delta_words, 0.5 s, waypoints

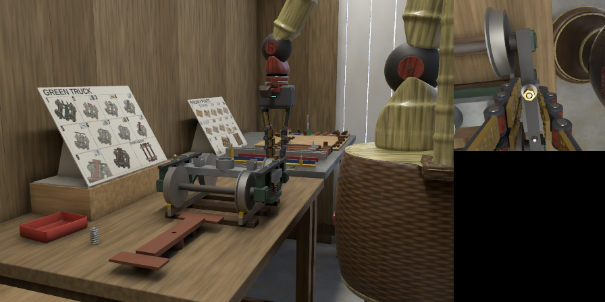R 136 189 1181, 0 100 0, 90 0 -43, 21. Base. Camera 364, 0 16 99, 100 1 0

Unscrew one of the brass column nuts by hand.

R right 0 cw 44 close 14 B500500500
